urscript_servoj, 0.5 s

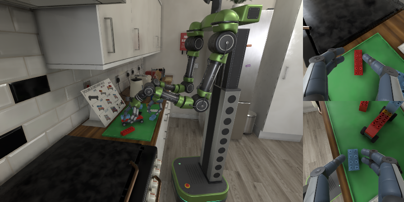R joints -21 0 107 48 -102 47, 459 54 972, 38 47 -80, 86 -49 12, 38, tips 0 -28 145, 12 27 147, -12 27 147. L joints -3 7 105 7 -65 114, 640 248 1020, 44 47 -77, 61 -78 -13, 44, tips 0 31 145, 12 -30 147, -12 -30 147. Torso joints 729. Base. Camera 557 1092 1460, -8 -93 -35, -100 9 0
servoj([-0.3653, 0.0026, 1.8629, 0.8351, -1.7749, 0.8283]) # right
rq_move(179) # right
set_thumb([0.000, -0.028, 0.145]) # right
set_index([0.012, 0.027, 0.147]) # right
set_middle([-0.012, 0.027, 0.147]) # right
servoj([-0.0531, 0.1298, 1.8380, 0.1187, -1.1372, 1.9833]) # left
rq_move(167) # left
set_thumb([0.000, 0.031, 0.145]) # left
set_index([0.012, -0.030, 0.147]) # left
set_middle([-0.012, -0.030, 0.147]) # left
set_torso([0.729])
set_base([0.000, 0.000, 0.0000])

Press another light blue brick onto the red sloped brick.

rq_move(178) # right
set_thumb([0.000, -0.029, 0.146]) # right
set_index([0.012, 0.027, 0.146]) # right
set_middle([-0.012, 0.027, 0.146]) # right
servoj([-0.0133, 0.1247, 1.8171, 0.1050, -1.1177, 2.0166]) # left
rq_move(166) # left
set_thumb([0.000, 0.031, 0.146]) # left
set_base([0.000, 0.000, -0.0003])
